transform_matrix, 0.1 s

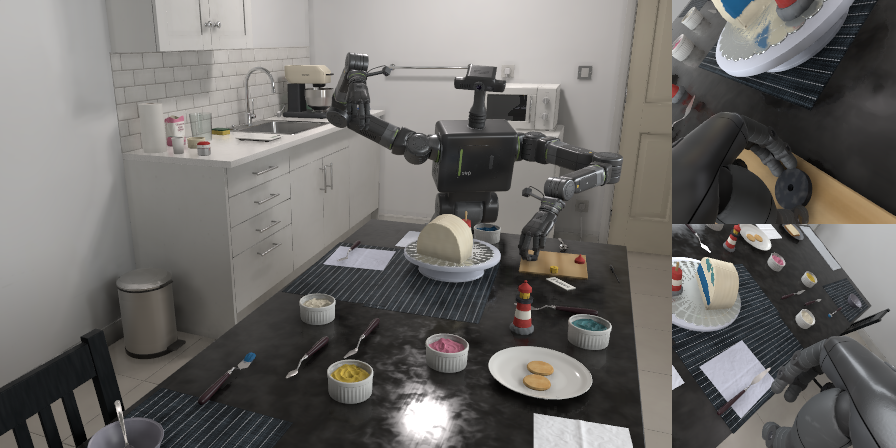R 333 -449 395, 0 0 -100, 100 1 0, 27, tips 15 26 125, 24 68 125, 6 68 125, -10 40 66, -21 39 59. L 607 53 22, 0 1 -100, -62 79 1, 35, tips 15 -19 125, 24 -68 126, 7 -69 126, -10 -40 66, -22 -39 59. Base. Camera 2330 -579 664, -96 2 -29, 2 100 -2
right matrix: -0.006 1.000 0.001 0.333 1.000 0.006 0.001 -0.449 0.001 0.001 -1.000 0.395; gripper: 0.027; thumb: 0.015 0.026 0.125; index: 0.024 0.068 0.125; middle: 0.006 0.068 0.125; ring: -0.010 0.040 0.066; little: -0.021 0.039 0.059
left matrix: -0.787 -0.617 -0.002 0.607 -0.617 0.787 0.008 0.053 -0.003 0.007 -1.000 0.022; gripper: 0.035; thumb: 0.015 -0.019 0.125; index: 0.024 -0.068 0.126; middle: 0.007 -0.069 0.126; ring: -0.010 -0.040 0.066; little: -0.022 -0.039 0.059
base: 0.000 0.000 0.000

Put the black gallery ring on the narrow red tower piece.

right matrix: -0.006 1.000 0.002 0.333 1.000 0.006 0.001 -0.449 0.001 0.002 -1.000 0.395; thumb: 0.015 0.025 0.125; middle: 0.006 0.067 0.125; ring: -0.010 0.040 0.065
left matrix: -0.787 -0.617 -0.002 0.608 -0.617 0.787 0.008 0.053 -0.003 0.008 -1.000 0.024; gripper: 0.018; thumb: 0.016 -0.031 0.123; index: 0.023 -0.066 0.125; middle: 0.007 -0.064 0.125; ring: -0.010 -0.040 0.063; little: -0.021 -0.039 0.056
